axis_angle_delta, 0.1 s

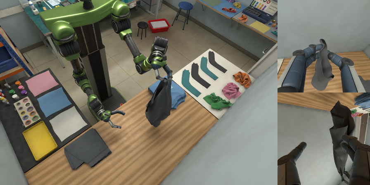R 605 -183 1066, 77 62 -18, -63 78 0, 94, tips 0 -56 146, 12 55 147, -12 55 147. L 717 74 1474, 90 -17 -40, -19 -98 0, 0, tips 0 3 141, 12 -9 145, -12 -9 145. Base. Camera 982 -423 2160, -37 39 -84, 65 76 7

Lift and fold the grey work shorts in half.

right position: 0.0 0.0 0.0; gripper: 9.4; thumb: 0.0 0.0 0.0; index: 0.0 0.0 0.0; middle: 0.0 0.0 0.0
left position: 0.0 0.0 0.1; thumb: 0.0 -1.3 -0.7; index: 0.0 1.4 -0.6; middle: 0.0 1.3 -0.6
base: 0.0 0.0 0.0
